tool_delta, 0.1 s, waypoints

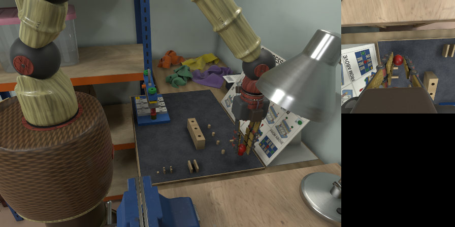R 230 523 606, 0 100 0, -98 0 -19, 26. Camera 551, 0 55 84, 100 0 0

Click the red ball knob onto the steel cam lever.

R445539465500500500492
